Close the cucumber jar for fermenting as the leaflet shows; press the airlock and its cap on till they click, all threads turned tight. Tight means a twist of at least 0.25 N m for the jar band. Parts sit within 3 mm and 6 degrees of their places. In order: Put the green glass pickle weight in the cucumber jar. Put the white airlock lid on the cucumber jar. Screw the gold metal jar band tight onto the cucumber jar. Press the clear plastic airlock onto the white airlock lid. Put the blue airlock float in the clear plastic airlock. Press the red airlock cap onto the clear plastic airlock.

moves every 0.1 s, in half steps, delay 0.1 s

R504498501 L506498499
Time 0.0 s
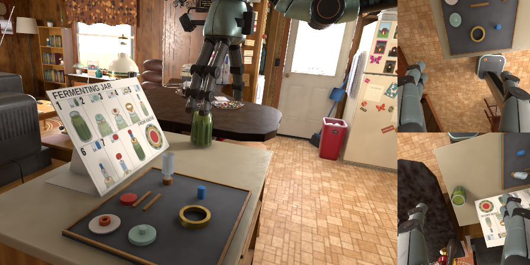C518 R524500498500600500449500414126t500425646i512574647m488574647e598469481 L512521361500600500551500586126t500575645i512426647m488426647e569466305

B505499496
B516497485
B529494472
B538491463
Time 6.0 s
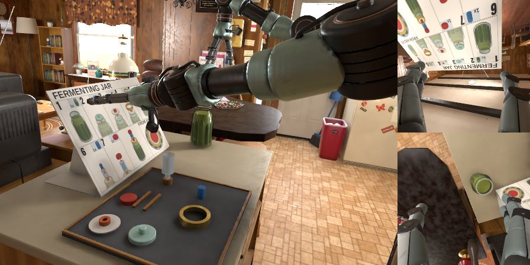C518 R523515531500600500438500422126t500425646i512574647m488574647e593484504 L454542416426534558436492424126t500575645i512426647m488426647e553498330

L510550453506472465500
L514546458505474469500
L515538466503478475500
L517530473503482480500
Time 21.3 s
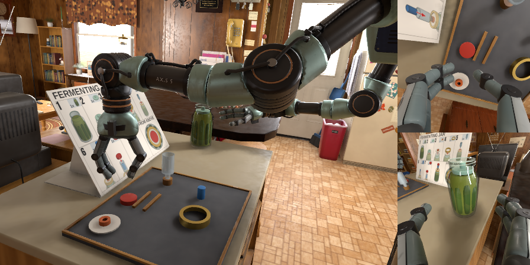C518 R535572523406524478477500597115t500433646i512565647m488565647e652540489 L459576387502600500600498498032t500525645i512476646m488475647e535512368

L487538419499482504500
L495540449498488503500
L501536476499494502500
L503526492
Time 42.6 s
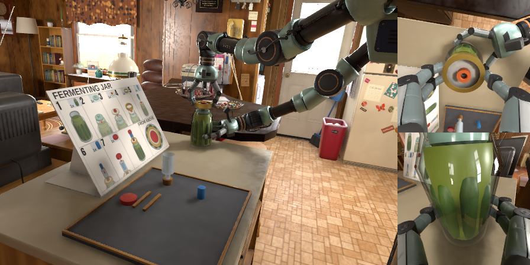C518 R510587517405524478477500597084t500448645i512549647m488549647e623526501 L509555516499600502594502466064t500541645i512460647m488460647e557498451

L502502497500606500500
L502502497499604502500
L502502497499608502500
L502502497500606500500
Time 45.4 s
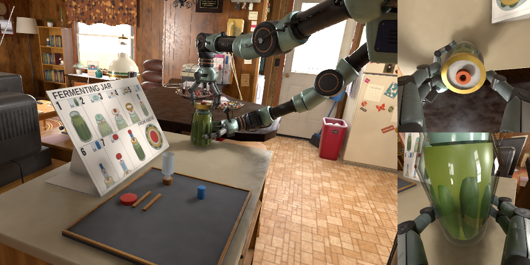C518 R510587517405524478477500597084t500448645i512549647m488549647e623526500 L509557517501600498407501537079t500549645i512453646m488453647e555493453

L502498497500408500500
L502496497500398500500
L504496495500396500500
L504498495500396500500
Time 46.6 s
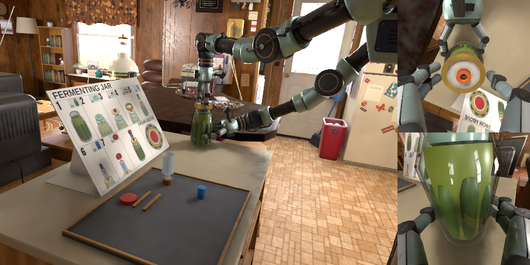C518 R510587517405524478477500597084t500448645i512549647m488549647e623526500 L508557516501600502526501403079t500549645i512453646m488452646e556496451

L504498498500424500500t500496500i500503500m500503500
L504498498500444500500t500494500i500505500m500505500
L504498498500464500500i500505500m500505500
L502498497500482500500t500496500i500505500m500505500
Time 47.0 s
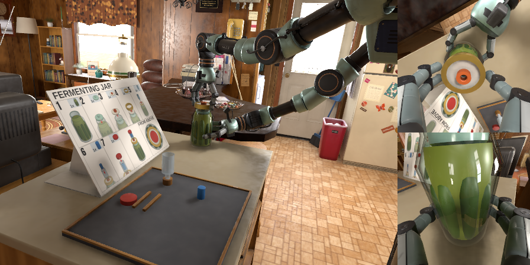C518 R510587517405524478478500597084t500448645i512549647m488549647e623526500 L509557516500600502570501428072t500545645i512455646m488455646e556497451

Lt500500501i500505500m500505500
Li500501500m500505500
Lt500491500i500506500m500506500
L502498497500508500500t500477496i500515498m500515498
L502498497500518500500t500467492i500525496m500524496
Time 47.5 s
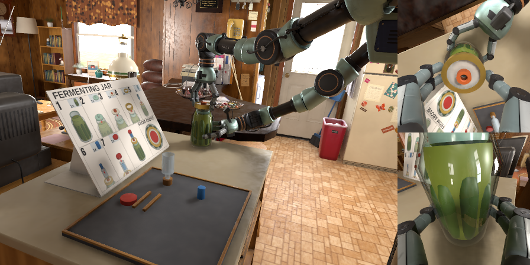C518 R510587517405524478477500597084t500448645i512549647m488549647e623526500 L509557516500600502573501432068t500544646i512458647m488459647e556498451

L502498497500536500500m500525496
L501498498500556500500t500468491i500527495m500527495
L501498498500576500500
L504498498500590500500
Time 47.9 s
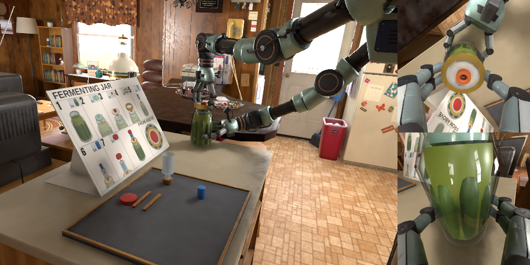C518 R510587517405524478477500597084t500448645i512549647m488549647e623526501 L509557516501600502552501415065t500541645i512459646m488460646e556497451

L504498498500598500500
L504498498500600500500
L504498498500602500500
L504498498500604500500
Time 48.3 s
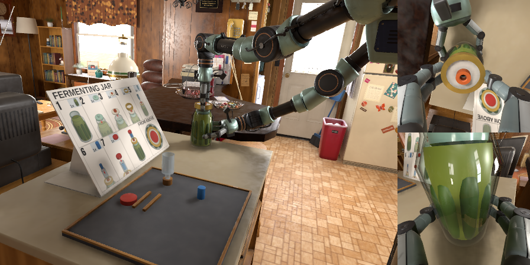C518 R510587517405524478477500597084t500448645i512549647m488549647e623526500 L508557516502600501484501401065t500541645i512459646m488459646e555496451

L504498498500604500500
L505498496499602502500
L505498496499596502500
L505498496500588500500
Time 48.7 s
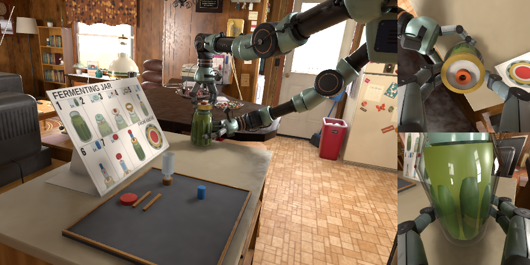C518 R510587517405524478478500597084t500448645i512549647m488549647e623526500 L508557517502600500420501440065t500541645i512459646m488459646e554493452

L504496495500570500500
L504496495500552500500
L504496495500542500500
L504496495500538500500
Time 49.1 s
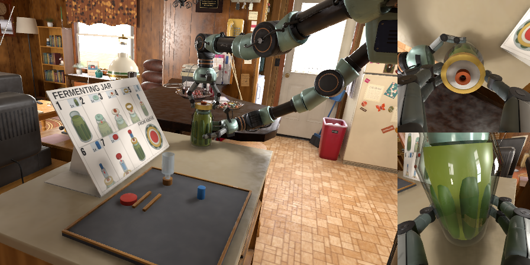C518 R510587517405524478477500597084t500448645i512549647m488549647e623526500 L508557517502600499401502490065t500541645i512459646m488460646e554493452

L504496495499536502500
L504496495500536503500
L504496495500532500500
Rt500535495i500475497m500474497 L502498494500528500500
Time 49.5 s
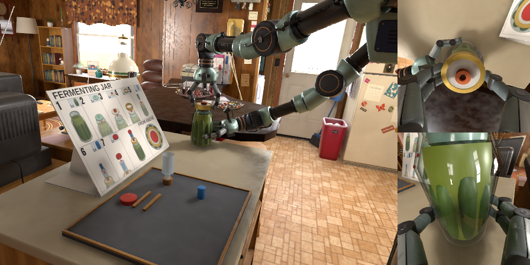C518 R510587518405523480479500598084t500447645i512548646m488548646e624527500 L509557517501600499401501515064t500541645i512459646m488460647e555493453

L500498493500520500500
L501498491500514500500
L499498492
hold
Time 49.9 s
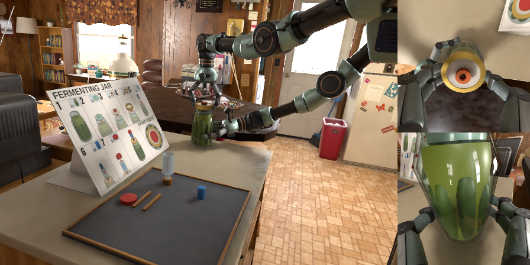C518 R510587518405523481481500598084t500446645i512548646m488547646e624527499 L509557517501600499403501525064t500541645i512459646m488461647e555493453

hold
Rt500531497i500479499m500479499 Lt500472494i500523496m500521496
R502494497t500513500i500491500m500491500 L499496492t500488499i500510499m500509499
Rt500499500i500501500m500501500 Lt500501500i500499500m500499500
Rt500499500i500502500m500502500 Lt500502500i500498500m500498500
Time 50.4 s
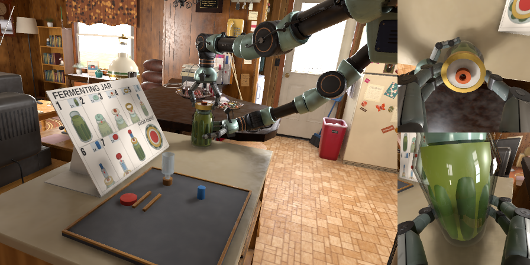C518 R510587518405524482481500598085t500446645i512548646m488547646e625528498 L509557517501600499403501525065t500542645i512459646m488461647e555493453

Rt500498500i500503500m500503500 Lt500503500i500497500m500498500
Rt500497500i500503500m500503500 Lt500504500i500496500m500498500
R504494495502496501500t500492500i500511501m500511501 Lt500507500i500493500m500493500
Rt500488500i500515501m500515501 Lt500505500i500495500m500493500
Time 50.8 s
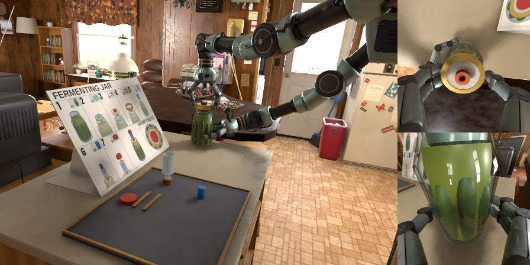C518 R510587518405524479478500598091t500443645i512551646m488551646e624527500 L509557517501600499404501528072t500545645i512456647m488456647e555493452

Rt500491500 Lm500495500
Rt500496500i500506500 L505496494m500499500
hold
Rt500501500
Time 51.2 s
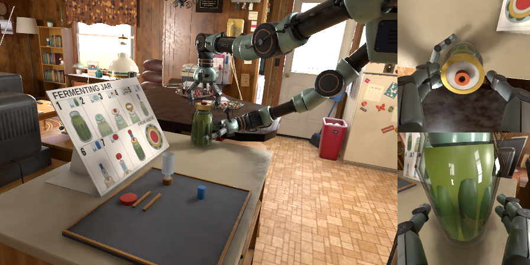C518 R510587517405523478477500597116t500432645i512565647m488565647e624527500 L508557516501600499404501529082t500550645i512451647m488451647e555494452

hold
hold
R512494501 L504484498
R526492504500498500500 L502470497
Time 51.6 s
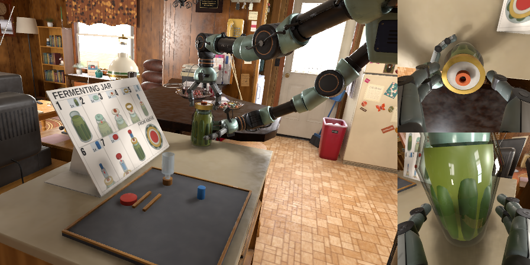C518 R510587517405523478477500597115t500433645i512565647m488565647e624527500 L509557516501600499404501529082t500550645i512451647m488451647e555494452

R547492507500494500500 L501458488500496500500
R559488511500492500500 L497456478498490499500t500495500i500504500m500504500
R561482512500492500500 L481464454497478498500t500488500i500512500m500512500
R558474513500492500500 L469476428498464496500i500512500
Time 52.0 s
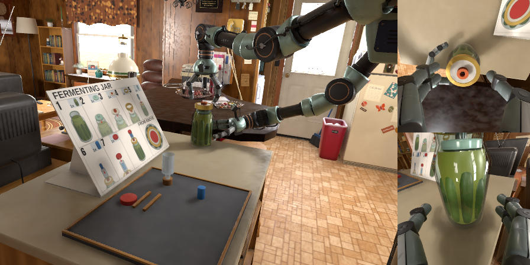C518 R520585520407524474473500596115t500433645i512565647m488565647e633533497 L507548513502600498403502524078t500548645i512453647m488453647e556496452

R552462511 L461494404500452497500t500492500i500512500m500512500
R543450509499496502500 L458508392501444498500i500505500m500505500
R529456504 L461518387503442502500t500496500i500505500m500505500
R518468503 L466524388504444505500t500497500i500502500
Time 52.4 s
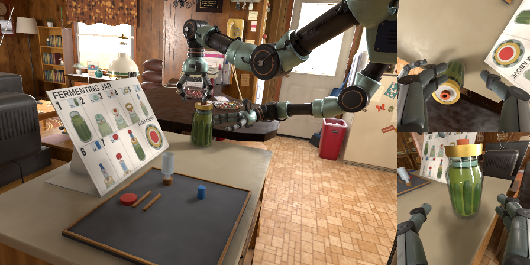C518 R531577523408524470470500595115t500433645i512565647m488565647e645538494 L498548493503600500401503486056t500538645i512465647m488464647e553507442

R509484501 L472530390504446505500t500488498i500509498m500509498
L473532388504444505500t500497500i500503500m500503500
R501498498 L476532391504444505500t500501500i500499500m500499500
L477532389502446504500t500504501
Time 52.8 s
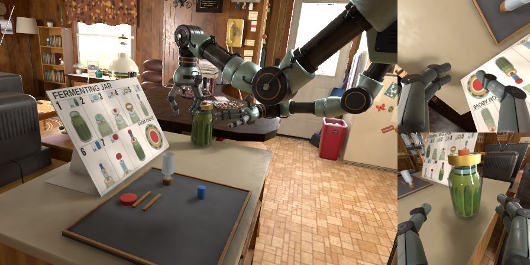C518 R532574523408524470469500595115t500433645i512565647m488565647e648539494 L491555469498600504416500446044t500531645i512470646m488470646e552522423

L481530387502446501500
L487528386501446498500
L489524390500448497500
L489522393498448496500
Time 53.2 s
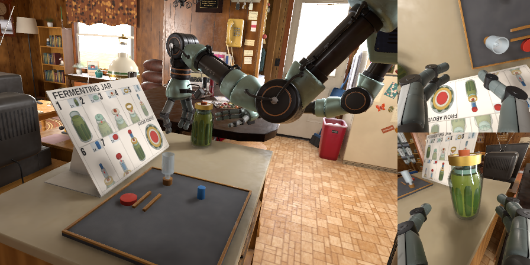C518 R532574523408523470469500595115t500433645i512565647m488565647e648539494 L487562441496600503448501415050t500534645i512467646m488467646e550529394

L492518410496456495500
L494516431496466495500
L496518458496480495500
L501520481498490496500
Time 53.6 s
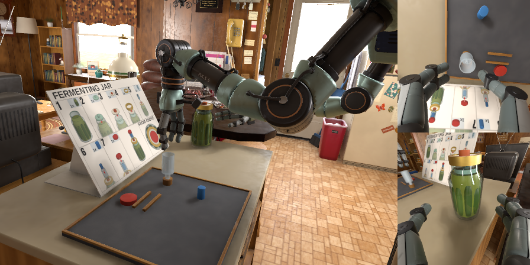C518 R532574522408524470469500595115t500433645i512565647m488565647e648539494 L485566426499600500471500404050t500534646i512467646m488467646e548527382

L502516494
L503512500
hold
hold
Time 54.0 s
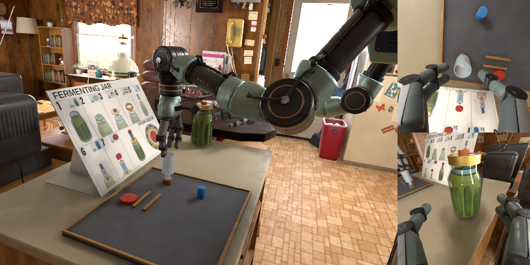C518 R532574523408523470469500595115t500433645i512565647m488565647e648539494 L485570425500600500473500404050t500534646i512467646m488467646e548527380

hold
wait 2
L502498504
hold
hold
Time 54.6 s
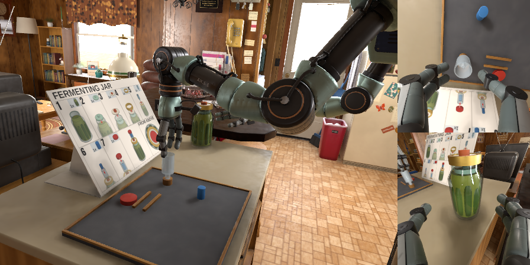C518 R532574523408524470469500595115t500433645i512565647m488565647e648539494 L485570426500600500473500404050t500534646i512467646m488467646e549527381

L503510500
L501522498
L501534498
L503538500
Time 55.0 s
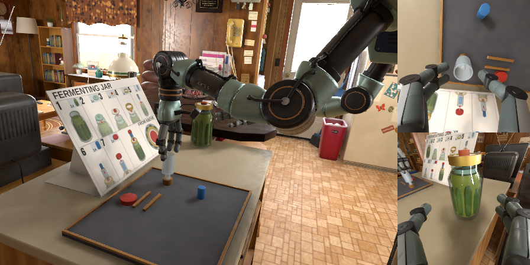C518 R532574523408523470469500595115t500433645i512565647m488565647e648539494 L484573426500600500473500404050t500534646i512467646m488467646e549528381

L504532501
L503524500t500496500i500504500m500504500
L503512500t500495500m500505500
L503504500t500495500i500504500
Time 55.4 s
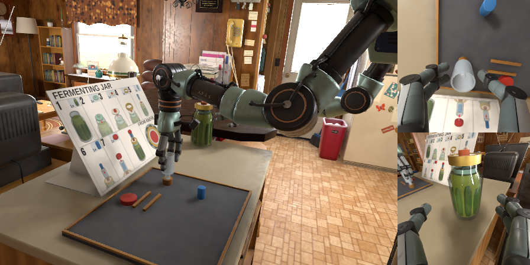C518 R532574523408524470469500595115t500433645i512565647m488565647e648539494 L484581426500600500473500404045t500531646i512469646m488469647e551529382

Lt500495500i500504500m500505500
Lt500495500i500504500m500505500
Lt500495500i500504500m500505500
Lt500495500i500504500m500505500
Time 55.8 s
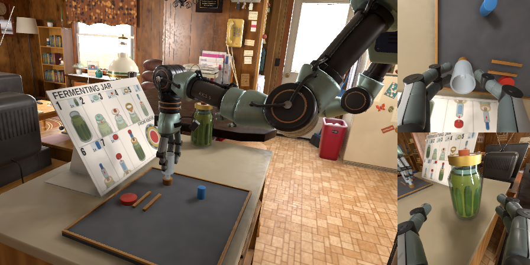C518 R532574523408523470469500595115t500433645i512565647m488565647e648539494 L484581426500600500473500404036t500526646i512473646m488474647e551529382

Lt500495500i500504500m500505500
Lt500499500i500504500m500501500
L502496501t500501500i500504501m500499500
L502484501t500498499i500499500m500501499
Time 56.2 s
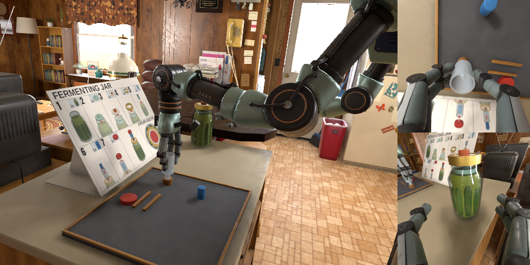C518 R532574523408523470469500595115t500433645i512565647m488565647e648539494 L485581426500600500473500404031t500524646i512477646m488476647e551529382

L502468501t500486496i500507498m500510497
L502456504502496501500t500477492i500514495m500517495
L503452512500490500500t500481493m500515496
L507454535500476500500t500480491i500516494m500518494
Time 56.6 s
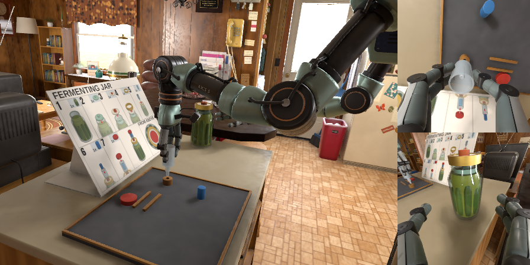C518 R532574523408523470469500595115t500433645i512565647m488565647e648539494 L484574426500600500476500403027t500521645i512477646m488477646e550528382

L507456562500462500500t500480491
L507454589500448500500
L508452608502440501500
L511450614502442501500t500479491i500517494m500519494
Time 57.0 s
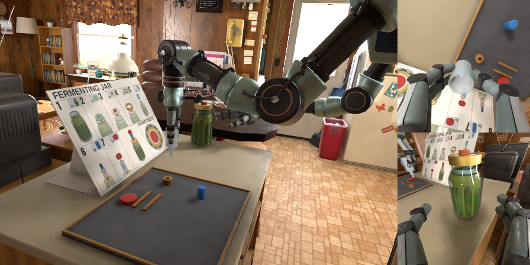C518 R532574522408524470469500595115t500433645i512565647m488565647e648539494 L485565442500600501507501400027t500521645i512477646m488477646e548528394

L513450614502446501500t500476489i500519493m500522492
L514450612502452501500t500473487i500522492m500524491
L517450609502456501500
L524446609500458503500m500524491
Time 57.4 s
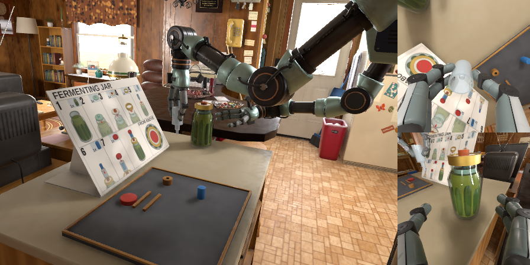C518 R532574523407523470469500595115t500433645i512565647m488565647e648539494 L488554467499600501545502411026t500521645i512478646m488477646e549522417

L531444607499460502500t500473487
L536442606497462500500
L541444600497466500500
L545448595499468502500
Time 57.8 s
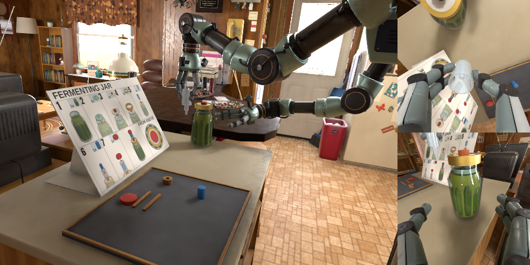C518 R532574523407523470469500595115t500433645i512565647m488565647e648539494 L494543490498600499569500428026t500521645i512478646m488477646e551510437

L544454582502474501500
L539466566503480500500
L529478546504488498500
L519486529504494498500
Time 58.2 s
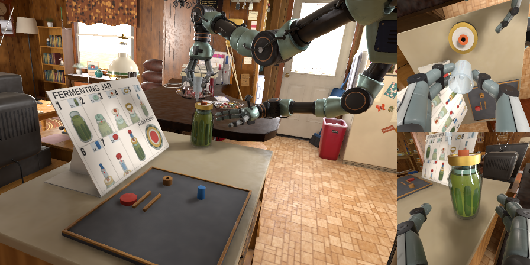C518 R532574523407523470469500595115t500433645i512565647m488565647e648539494 L504534508499600499581500442026t500521645i512478646m488477646e554497450

L512492514502496497500
L505498504501498498500
L501498498
hold
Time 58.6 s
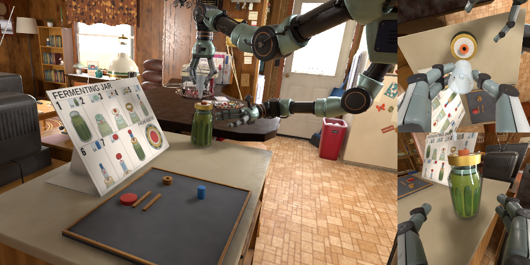C518 R532574523408523470469500595115t500433645i512565647m488565647e648539494 L505533511500600500582500443026t500521645i512478646m488477646e554495451

hold
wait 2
L502498494
hold
hold
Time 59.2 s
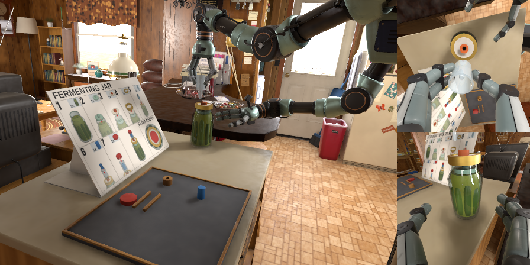C518 R532574523407523470469500595115t500433645i512565647m488565647e648539494 L505533510500600500582500443026t500521645i512478646m488477646e554496451

hold
L508500506502500501500
L517504515502500504500
L525506523501500506500
L527508527502500504500
